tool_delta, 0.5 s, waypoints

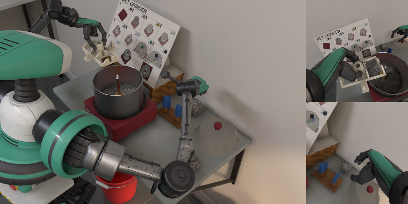R 160 866 1020, -3 95 32, 57 -24 79, 43, tips 15 18 124, 23 76 126, 7 75 125, -10 40 66, -22 39 60. L -223 713 1158, 30 93 -21, -73 8 -68, 25, tips 14 -24 124, 24 -64 125, 6 -64 125, -10 -43 56, -22 -42 50. Base. Camera 1050, 0 67 75, 100 0 0

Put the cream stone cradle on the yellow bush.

R501500500500500500501t500500500i500500500r500500500l500500500 L598506559500500499485t502479494i498510496m499509497r500500500l500500500 B500500500
